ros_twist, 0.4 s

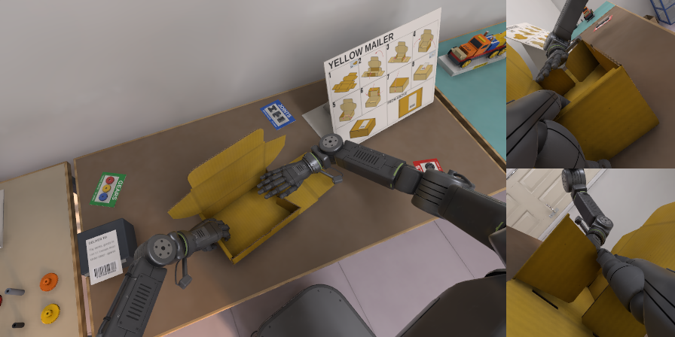R 472 -124 14, 3 63 -78, 8 77 63, 24, tips 40 89 62, 23 121 82, 3 129 85, -15 122 82, -34 104 71. L 455 93 23, -6 -18 -98, -5 98 -18, 24, tips 12 -21 104, 17 -58 105, 3 -57 105, -11 -58 102, -24 -60 92. Base. Camera 245 107 793, 39 -25 -89, -58 -81 -3

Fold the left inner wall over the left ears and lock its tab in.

right_twist: {linear: {x: -0.001, y: 0.000, z: 0.001}, angular: {x: 0.00, y: 0.00, z: 0.00}}
right_gripper: {position: 0.025}
right_thumb: {thumb_x: -0.013, thumb_y: 0.005, thumb_z: 0.000}
right_index: {index_x: 0.000, index_y: 0.000, index_z: 0.000}
right_middle: {middle_x: 0.000, middle_y: 0.000, middle_z: 0.000}
right_ring: {ring_x: 0.000, ring_y: 0.000, ring_z: 0.000}
right_little: {little_x: 0.000, little_y: 0.000, little_z: 0.000}
left_twist: {linear: {x: 0.000, y: 0.000, z: 0.001}, angular: {x: 0.00, y: 0.00, z: 0.00}}
left_gripper: {position: 0.025}
left_thumb: {thumb_x: 0.000, thumb_y: 0.000, thumb_z: 0.000}
left_index: {index_x: 0.000, index_y: 0.000, index_z: 0.000}
left_middle: {middle_x: 0.000, middle_y: 0.000, middle_z: 0.000}
left_ring: {ring_x: 0.000, ring_y: 0.000, ring_z: 0.000}
left_little: {little_x: 0.003, little_y: 0.001, little_z: 0.000}
cmd_vel: {linear: {x: 0.000, y: 0.000}, angular: {z: 0.000}}
